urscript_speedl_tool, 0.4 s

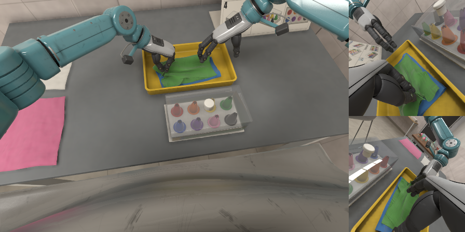R 150 430 411, 2 100 0, -99 2 -13, 96, tips 15 -12 123, 22 105 124, 4 106 125. L -34 490 412, 2 100 1, -98 2 -21, 0, tips 15 -37 126, 21 -50 126, 4 -47 126. Base. Head -9 66. Camera 544, 0 91 41, 100 0 0

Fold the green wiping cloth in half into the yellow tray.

speedl(in_tool([0.000, 0.000, 0.000, 0.00, 0.00, 0.00]), a=5) # right
rq_move(0) # right
set_thumb([0.000, 0.000, 0.000]) # right
set_index([0.000, 0.000, 0.000]) # right
set_middle([0.000, 0.000, 0.000]) # right
speedl(in_tool([0.038, 0.005, 0.010, 0.00, 0.00, 0.00]), a=5) # left
rq_move(255) # left
set_thumb([0.000, 0.000, 0.000]) # left
set_index([0.000, 0.000, 0.000]) # left
set_middle([0.000, 0.000, 0.000]) # left
set_base([0.000, 0.000, 0.000])
set_head([0.00, 0.00])
